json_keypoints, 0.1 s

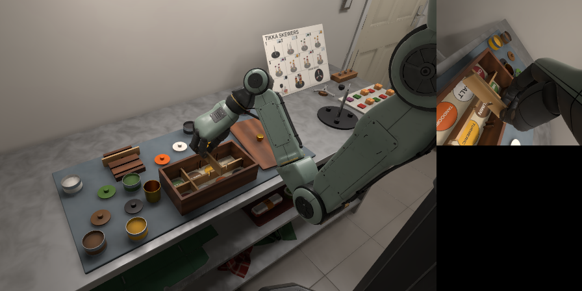R 500 -155 128, 27 -13 -96, 57 82 5, 1, tips 20 46 148, 31 66 150, 9 66 149, -14 51 68. Base. Camera 255 468 704, 24 -73 -64, -93 -35 5
{"arm": {"points": [467.9, -139.6, 242.6, 493.7, -163.8, 127.4, 505.8, -146.5, 128.4], "thumb": [20.1, 45.8, 148.4], "index": [30.6, 65.9, 149.9], "middle": [8.6, 66.0, 149.2], "ring": [-13.5, 51.3, 67.7]}, "base": [0.0, 0.0, 0.000]}

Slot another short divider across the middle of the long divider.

{"arm": {"points": [466.0, -142.6, 236.0, 494.7, -164.5, 121.2, 506.1, -148.2, 122.6], "thumb": [21.9, 59.5, 144.0], "index": [29.1, 58.8, 147.4], "middle": [7.9, 59.2, 146.2], "ring": [-13.5, 50.7, 67.6]}}
